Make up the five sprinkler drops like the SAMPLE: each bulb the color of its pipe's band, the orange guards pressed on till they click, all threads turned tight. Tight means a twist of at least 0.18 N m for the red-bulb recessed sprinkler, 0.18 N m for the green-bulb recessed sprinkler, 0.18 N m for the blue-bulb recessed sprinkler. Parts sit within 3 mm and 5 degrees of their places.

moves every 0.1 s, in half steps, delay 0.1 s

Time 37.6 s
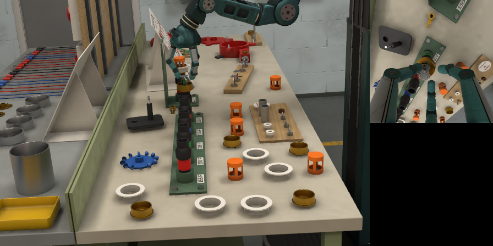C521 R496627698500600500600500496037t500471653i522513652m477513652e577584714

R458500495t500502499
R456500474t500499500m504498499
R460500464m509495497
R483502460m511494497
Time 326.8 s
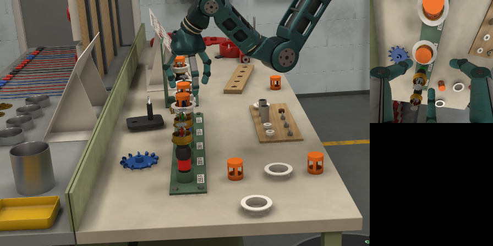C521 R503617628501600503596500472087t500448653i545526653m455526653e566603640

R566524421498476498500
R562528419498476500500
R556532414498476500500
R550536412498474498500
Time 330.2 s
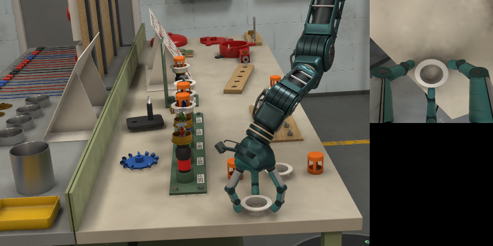C521 R534663543500600500590500543079t500452652i542524652m459524652e580594608

Rt500505500i496498500m504498500
Rm504498500
Rt500505500i496498500m504498500
Rt500505500i496498500m504498500
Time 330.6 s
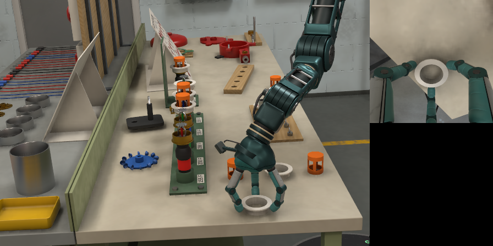C521 R534663543500600500590500543069t500457652i537522652m463522652e580594608

Rt500501500i499500500m501500500
Rt500503499i495497499m505497499
Rt500505499i492496499m508496499
hold
R500498500t500506499
R500496500m508496498
R500490500
R498482502
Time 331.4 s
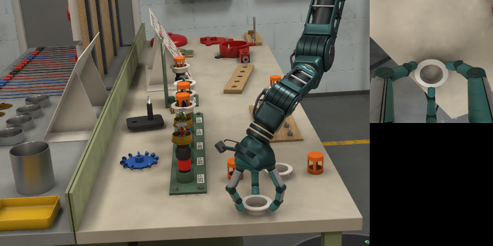C521 R534662543500600500590500543068t500458652i537521653m463521652e581594608

R490468510500502500500
R479454521500504500500
R466436535500506500500
R454424546500510500500
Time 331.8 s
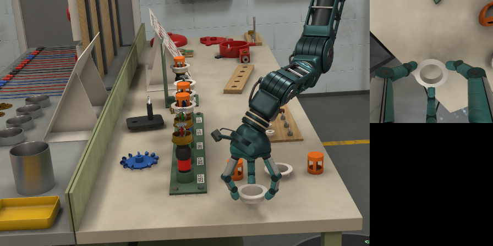C521 R531655546500600500591500541068t500458652i537521653m463521652e580595610

R446418552500512500500
R446420554502512500500
R443422556502510500500
R441424555502510500500
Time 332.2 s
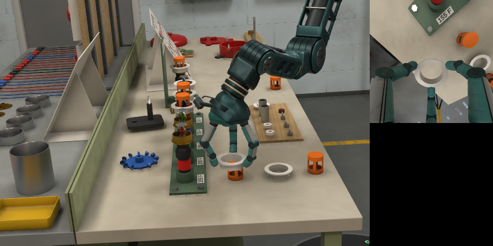C521 R518636558500600500595500533068t500458652i537521653m463521652e574596615

R439424557500512500500
R439428559500514500500
R437432561502514500500
R437438561502512500500
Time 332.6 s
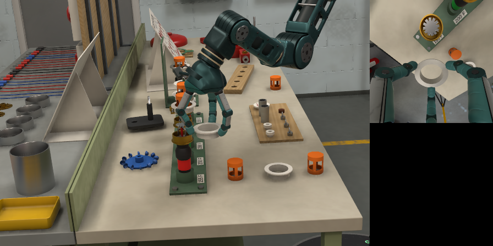C521 R505621571500600500597500523068t500458652i537521653m463521652e565592617

R439456559500512500500
R446476554500512500500
R464500536
R481514517502504500500
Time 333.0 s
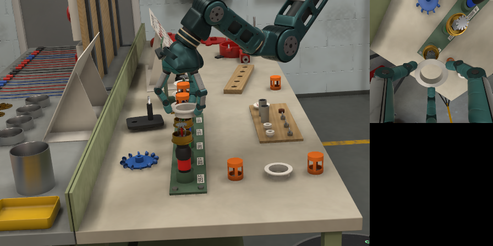C521 R494615582500600500599500516068t500458652i537521653m463521652e558588620

R494518506
R498512500
hold
hold
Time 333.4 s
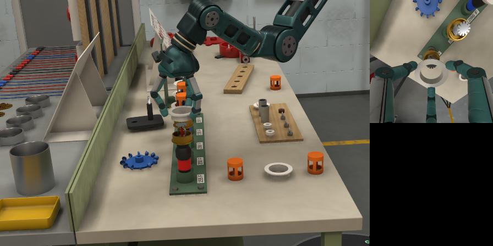C521 R493618582500600501599500515068t500458652i537521653m463521652e558589621

hold
hold
hold
R498518504
R494536510
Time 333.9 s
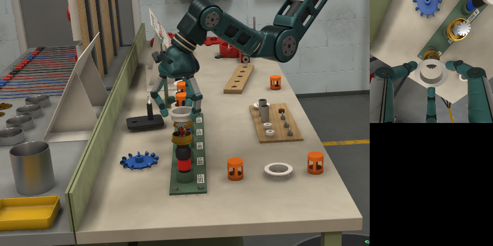C521 R493618582500600500599500515068t500458652i537521653m463521652e558589621

R494548510
R496546506
R500536502
R500524500
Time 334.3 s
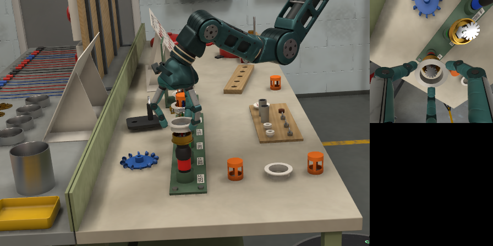C521 R492627584500600501599500515068t500458652i537521653m463521652e559592623

R500516500
R500516500
R500516500
R500516500
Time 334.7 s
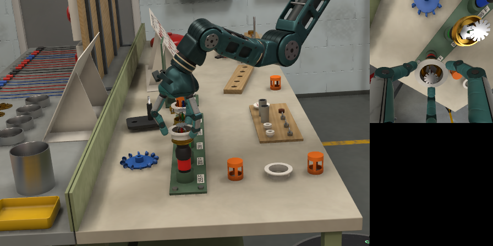C521 R492632584500600501599500515068t500458652i537521653m463521652e561593624

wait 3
R500502500
hold
Rt500503499i496498499m503498499
Rt500501500i500500501m500500501
Rt500499500i501501500m499500500
Rt500498500i502501500m499501500
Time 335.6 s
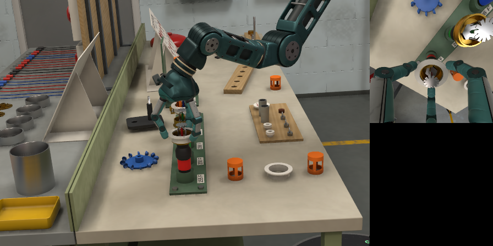C521 R492633584500600501599500515071t500457652i538522653m462522653e561593624

Rt500497500m498501500
Rt500497500i502501500m498501500
Rt500496500i504502500m496502500
hold
hold
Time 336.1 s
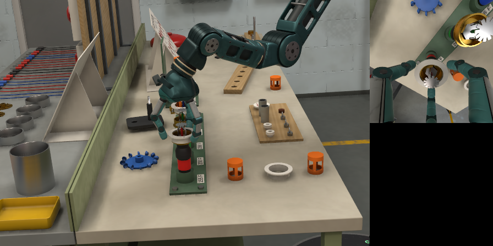C521 R492633584500600501599500515077t500453652i541524653m459523652e561593624

Rt500499500
R500492500t500499500
R500478500
R500464500
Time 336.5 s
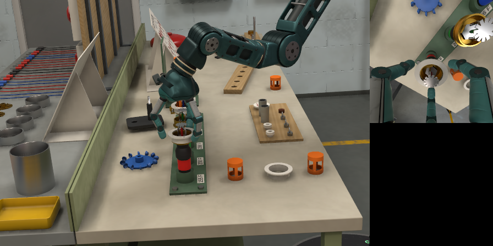C521 R492631584500600500599500515081t500451652i542524653m458524652e561593624

R500454502
R504446500
R510442500500498500500
R534448502500496500500
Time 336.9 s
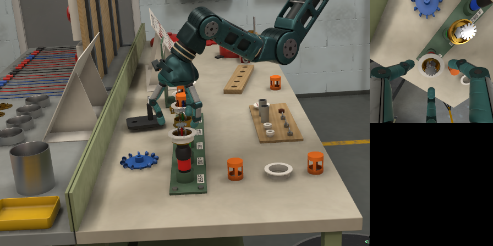C521 R493622584500600500599500515081t500451652i542525653m458524652e559591623

R568458505500492498500
R594488508500488498500
R600524509500486500500
R594558508500488498500
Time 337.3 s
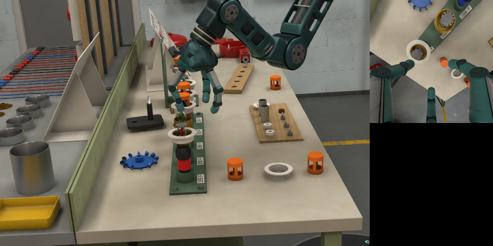C521 R510617585499600500597501523081t500451652i542525653m458524652e568599624

R578580506500490498500
R560592503502492498500
R542596504
R526584503500498500500
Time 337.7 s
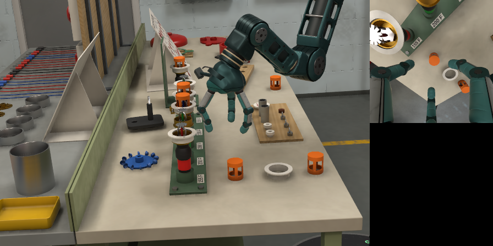C521 R523636586500600501596500529081t500451652i542525653m458524652e582608632

R514560501
R504536500
R500522500
R500512500
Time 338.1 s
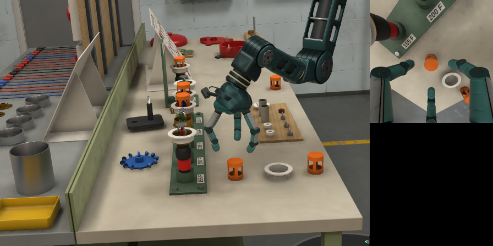C521 R525644586500600500596500529081t500451652i542525653m458524652e585610635

hold
hold
hold
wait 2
R498522500t500506500i495497500m505497500
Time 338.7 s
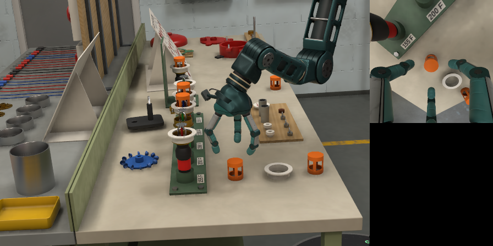C521 R525645586500600500596500529081t500451652i542525653m458524652e586611636

R498544500t500511500i490494500m510494500
R500552502t500512500i490494500m510494500
R500544500t500511500i490494500m510494500
R500526500t500503500i495497499m504497499
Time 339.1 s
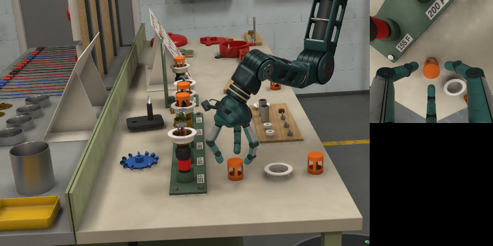C521 R525655586500600500596500529058t500463652i533519653m468519652e587611637

Rt500501500i498499500m501499500
Rt500501500i498499500m501499500
R500500500t500505499i494497499m505497499
Rt500502500i498499500m502499500
Rt500504500i496498500m504498500
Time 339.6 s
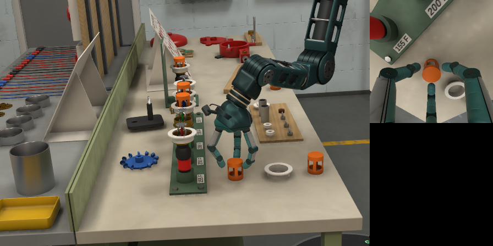C521 R525656586500600500596500529048t500467652i527516652m472516652e587612638

Rt500503501i497498501m503498501
Rt500504500i496498500
Rt500504500i495497500m504498500
Rt500505500i495497500m504497500
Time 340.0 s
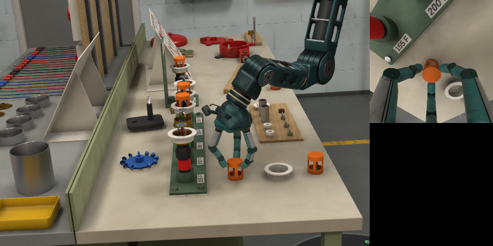C521 R525656586500600500596500529041t500471652i524514653m475514653e587612638

Rt500505500i498499500m502499500
Rt500505498i493496497m507496497
Rt500515493i479488488m521488489
Rt500525487i468481478m532482479
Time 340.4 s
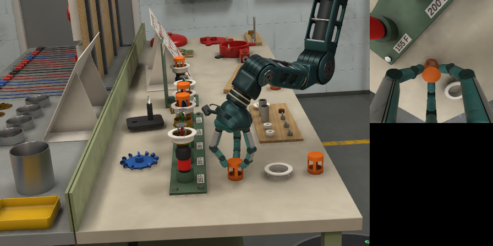C521 R525656586500600500596500529037t500473653i523513653m476514653e587612638

Rt500527486i465480476m534480477
R500498500i467481477
R500494500i467481478
R500488500
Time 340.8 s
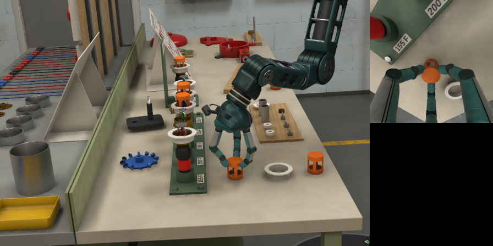C521 R525656586500600500596500529034t500475652i521512651m477513652e587612638

R502484502
R511476517
R523468533
R532454549500504498500
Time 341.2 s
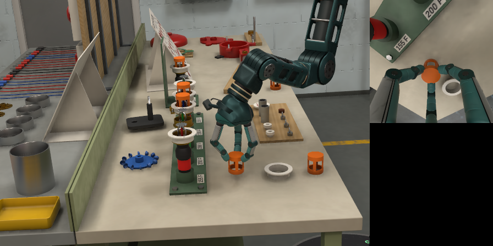C521 R526652588499600500596501529034t500475652i521512651m477513652e588612638

R533436558500506498500
R526422553500506500500
R510412542500506500500
R481410521502508498500
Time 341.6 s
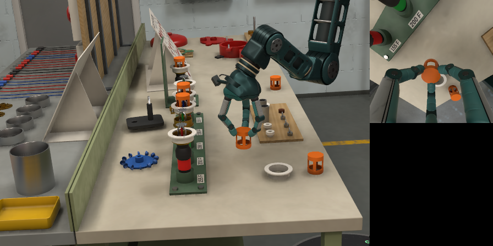C521 R532635600499600499597501525034t500475652i521512651m477513652e591614643

R454414498502508498500
R433424479502506498500
R423436469502506498500
R418446464
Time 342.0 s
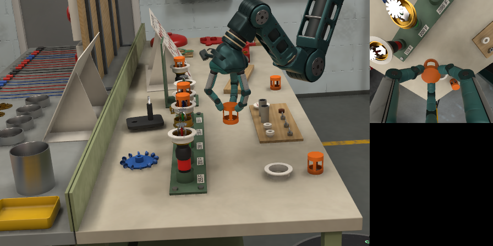C521 R520619598500600500598500520034t500475652i521512651m477513652e575606632

R416454460500504500500t500527486i468482479
R412462458500504502500
R414470456500504502500
R424482461498504502500
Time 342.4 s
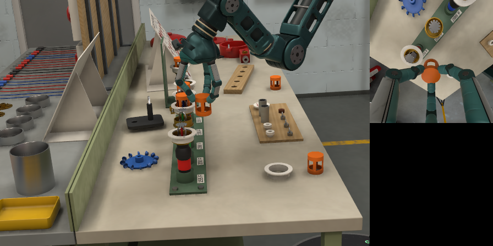C521 R502611589501600501599499517034t500475652i521512651m477513652e561593623

R439492469
R461500482
R478504491
R490508496
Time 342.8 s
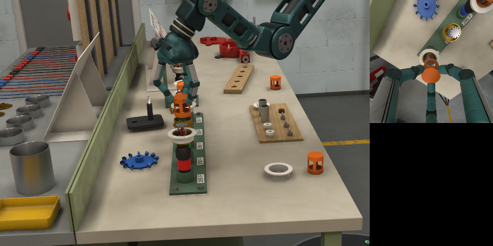C521 R493610584501600500599499516034t500475652i521512651m477513652e555586620

R496506496
R500504498
hold
hold
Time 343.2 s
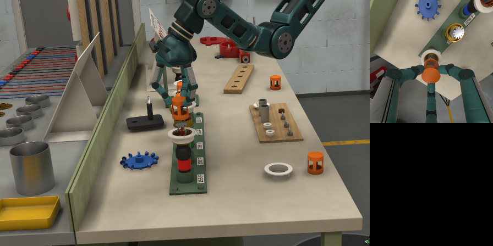C521 R492611584500600500599500516034t500475652i521512651m477513652e555587620

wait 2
R500518504496500500500
R500534506494500500500
R500538504
R500534502
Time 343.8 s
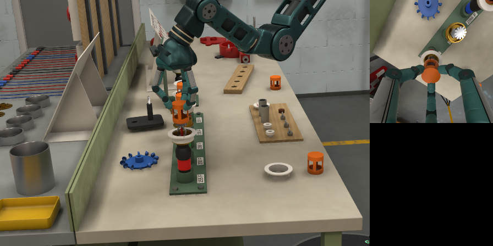C521 R492616584500600497599500516034t500475652i521512651m477513652e557590623

R500534500
R500532500
R500530500
R500530500
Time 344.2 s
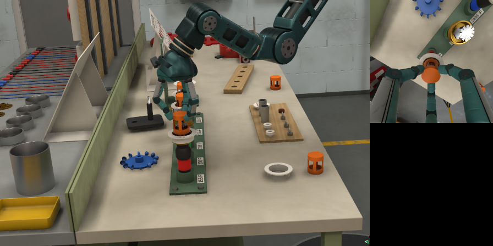C521 R492623584500600497599500516034t500475652i521512651m477513652e559592624

R500518500i468483480m533480478
hold
Ri468483480m533480478
Rt500527485i468483479
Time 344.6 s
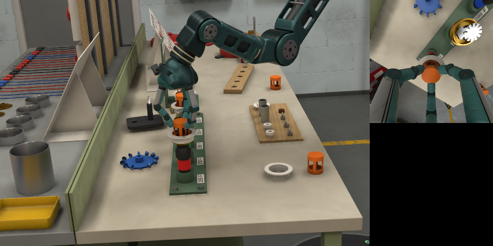C521 R492626584500600497599500516034t500475652i521512651m477513652e559592624

R500502502i468483479m533480477
R500508502i468483480m533480478
R500516502i468483480m533480478
R500522502i468483480m533480478
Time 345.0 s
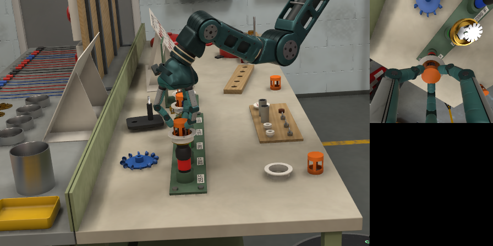C521 R492626584500600497599501516033t500475651i521512651m477513651e560593624

R500526500i468483480m533480478
R500528500i468483480m533480478
R500530500i468483480m533480478
Rt500526487i468481478
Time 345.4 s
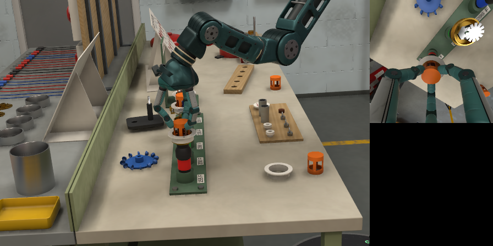C521 R492627584499600496599502516033t500475651i521512651m477513651e560593625

R502526502
R500520502
R500512502
R500504502
R500498502
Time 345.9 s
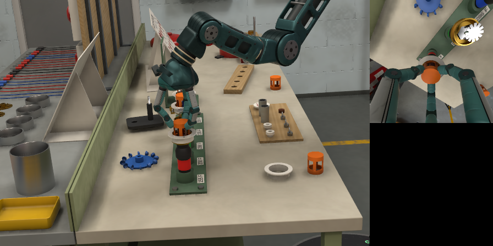C521 R492626584500600497599501516033t500475651i520512651m477513651e560593625

R500494502
R500490502
hold
hold
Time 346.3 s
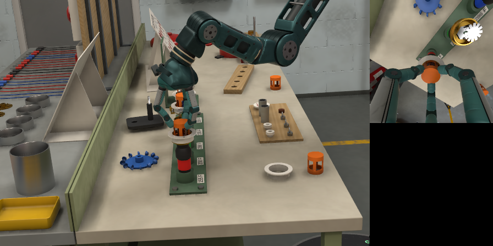C521 R492626584501600497599500516033t500474651i520512651m477513651e560593624

Rt500520490i475485485m526485485
Rt500507497i491495496m510494496
Rt500499500i501500500m499500500
Rt500499500
Rt500499500i501500500m499501500
Rt500498500i501501500m499500500
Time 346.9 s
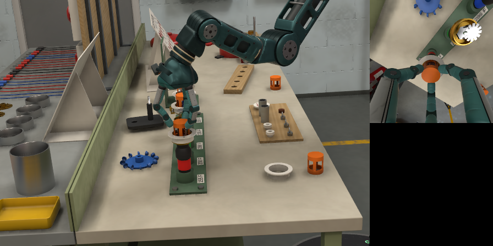C521 R492625584500600497599500516039t500472652i523513652m475515652e559592624

Rt500494500i506503500m496502500
Rt500488500i511507500m490506499
Rt500484501i516509501m485509500
Rt500482500i517510500m484509500
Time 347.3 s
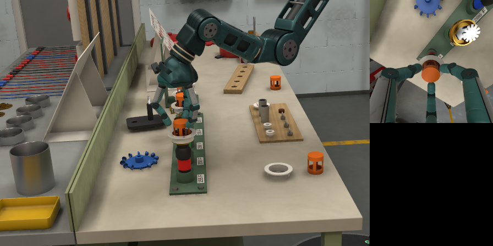C521 R492625585500600497599500516054t500463652i529517652m469518652e559592624

Rt500487500i513508500m488507500
hold
hold
hold
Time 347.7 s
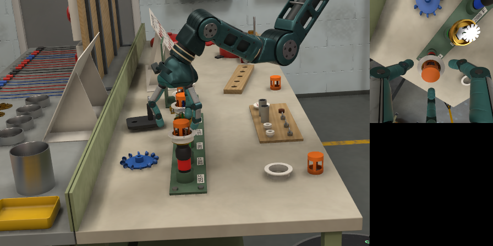C521 R492625585500600497599500516087t500448652i544526652m455526652e559592624

hold
R500494500
R500486500
R500480500
R502476500
